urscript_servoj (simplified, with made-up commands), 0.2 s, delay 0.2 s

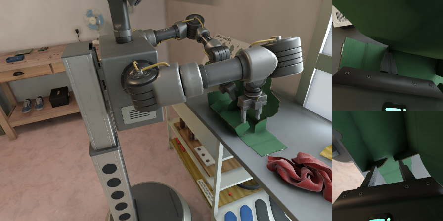R joints 101 17 -112 97 -69 3 83, 543 -137 93, 8 0 -100, 99 -6 8, 59. L joints 99 9 -117 99 -65 -25 2, 594 87 78, 49 2 -87, 4 -100 0, 0. Torso joints 726. Base. Camera -10 -798 654, 20 83 -53, 96 -28 -7
right: servoj([1.7645, 0.2943, -1.9611, 1.6986, -1.2040, 0.0606, 1.4531])
right: rq_move(119)
left: servoj([1.7253, 0.1487, -2.0392, 1.7322, -1.1283, -0.4317, 0.0410])
left: rq_move(255)
set_torso([0.726])
set_base([0.000, 0.000, 0.0000])

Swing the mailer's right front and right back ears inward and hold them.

right: servoj([1.7135, 0.2475, -1.9923, 1.5155, -1.1674, 0.0727, 1.3312])
left: servoj([1.7192, 0.1475, -2.0421, 1.7220, -1.1266, -0.4218, 0.0328])
set_base([0.000, 0.000, 0.0005])
